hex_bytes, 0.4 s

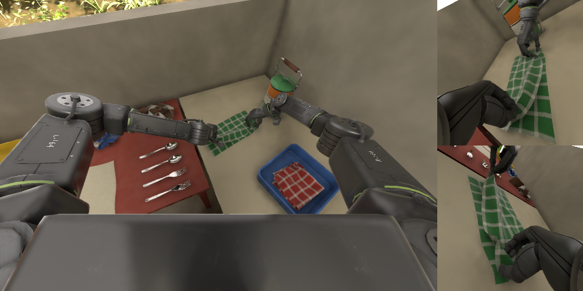R 180 623 485, -1 100 0, -95 -1 30, 20, tips 13 21 104, 20 53 105, 5 54 105, -8 34 54, -17 33 49. L -27 566 359, 0 100 0, -28 0 -96, 0, tips 14 -39 102, 20 -44 105, 6 -46 105, -9 -36 47, -18 -35 43. Base. Head 0 60. Camera 1436, 0 87 50, 100 0 0

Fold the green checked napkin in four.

800800800800800800BF980080080080080080080080080080080080080080080087C8648598117FA6F4FEC800800800800800800800800800800800800800800800800800800800800
